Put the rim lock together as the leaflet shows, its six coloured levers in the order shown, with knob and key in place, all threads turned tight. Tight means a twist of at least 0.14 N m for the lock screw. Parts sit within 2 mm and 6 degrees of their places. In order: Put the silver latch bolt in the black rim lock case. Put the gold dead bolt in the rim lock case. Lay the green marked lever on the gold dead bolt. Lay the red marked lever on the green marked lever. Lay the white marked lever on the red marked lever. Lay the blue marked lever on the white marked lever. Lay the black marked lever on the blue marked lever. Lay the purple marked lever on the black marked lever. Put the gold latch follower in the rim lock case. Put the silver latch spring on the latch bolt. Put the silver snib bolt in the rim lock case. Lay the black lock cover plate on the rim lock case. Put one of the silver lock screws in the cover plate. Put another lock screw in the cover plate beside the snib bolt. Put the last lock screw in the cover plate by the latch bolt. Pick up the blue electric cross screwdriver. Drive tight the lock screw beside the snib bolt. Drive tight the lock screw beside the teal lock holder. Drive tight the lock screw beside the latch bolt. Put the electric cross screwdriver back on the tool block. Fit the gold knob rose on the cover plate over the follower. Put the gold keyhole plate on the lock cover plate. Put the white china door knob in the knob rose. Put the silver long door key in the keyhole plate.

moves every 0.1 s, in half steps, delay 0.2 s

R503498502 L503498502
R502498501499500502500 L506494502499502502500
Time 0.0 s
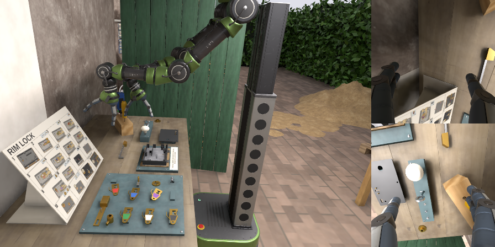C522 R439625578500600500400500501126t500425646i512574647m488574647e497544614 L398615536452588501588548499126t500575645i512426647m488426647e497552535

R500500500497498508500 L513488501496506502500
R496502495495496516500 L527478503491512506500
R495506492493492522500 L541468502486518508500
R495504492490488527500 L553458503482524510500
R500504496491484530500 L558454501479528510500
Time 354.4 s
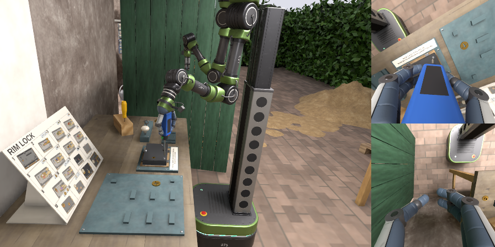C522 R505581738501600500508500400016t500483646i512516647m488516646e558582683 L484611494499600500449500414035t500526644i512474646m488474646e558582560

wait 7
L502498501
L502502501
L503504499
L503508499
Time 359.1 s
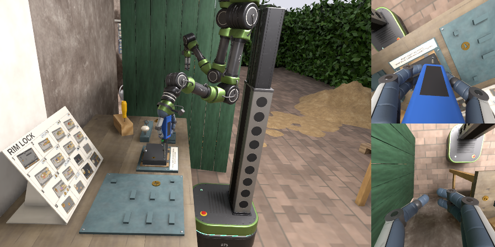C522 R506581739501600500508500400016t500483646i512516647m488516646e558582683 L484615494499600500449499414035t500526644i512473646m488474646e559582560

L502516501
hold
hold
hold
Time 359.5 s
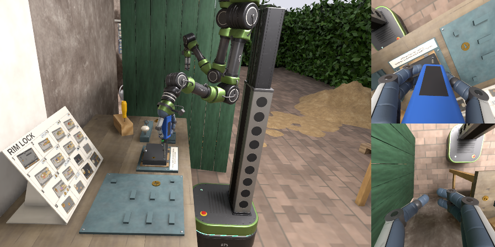C522 R506581739501600500508500400016t500483646i512516647m488516646e558582683 L484615494499600500450499413035t500526644i512473646m488474646e559582560

hold
hold
hold
hold
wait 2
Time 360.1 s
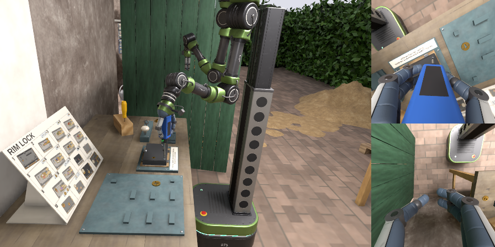C522 R506581739501600500508500400016t500483646i512516647m488516646e558582683 L484615494499600500450499413035t500526644i512473646m488474646e559582560

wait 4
L502514501502500501500
L502512501503498499500
L502508501503494499500
L502502501500490500500
L502494501500490500500
L503486502500492500500
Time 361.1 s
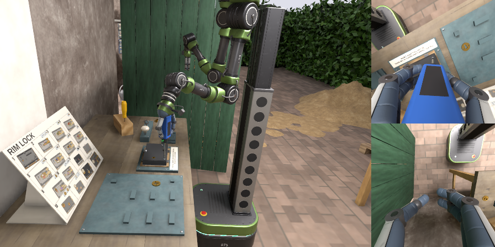C522 R506581739501600500508500400016t500483646i512516647m488516646e558582683 L484615494499600500452500412035t500526644i512473646m488474646e558582560

L503476499
L502466501
L496464507502500501500
L483466515502502501500
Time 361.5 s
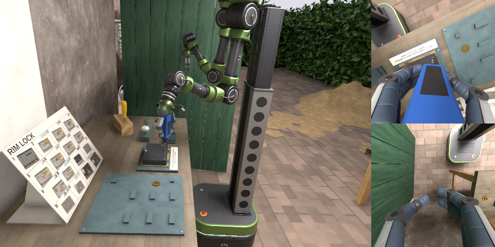C522 R505581738501600500508500400016t500483646i512516647m488516646e558582683 L484613494499600500456500410035t500526644i512473646m488474646e558582559

L455472533502506501500
L427482551500508500500
L406492565500510500500
L400500571501512503500
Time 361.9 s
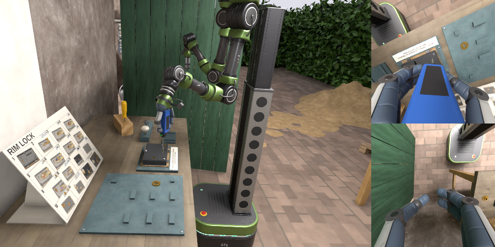C522 R506581738501600500508500400016t500483646i512516647m488516646e558582683 L479608497499600501455500411035t500526644i512473646m488474646e554582558

L417510558501510503500
L444518543501508503500
L472518522
L491516511
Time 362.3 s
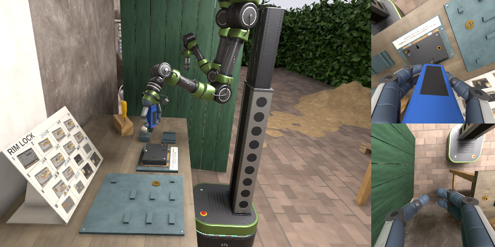C522 R505581738501600500508500400016t500483646i512516647m488516646e558582683 L463609508499600501449500414035t500526644i512473646m488474646e547580557

hold
hold
L503500499500500500500
hold
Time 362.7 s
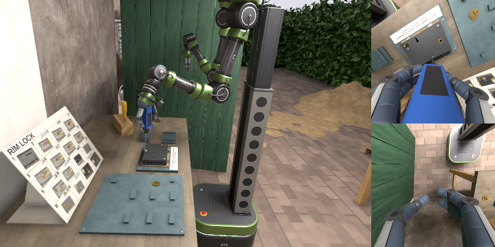C522 R505581738501600500508500400016t500483646i512516647m488516646e558582683 L461611510498600501448500415035t500526644i512473646m488474646e547581558

hold
hold
L502496501
hold
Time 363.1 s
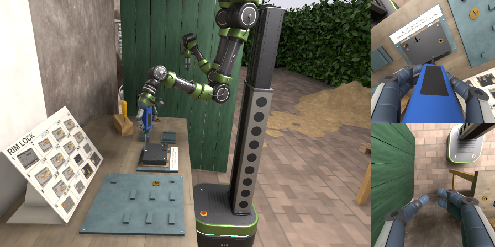C522 R505581738501600500508500400016t500483646i512516647m488516646e558582683 L461612510498600501448500415035t500526644i512473646m488474646e547581558

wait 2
L502498501
L503502499
L503504499
L503508499
L502508501
L502508501
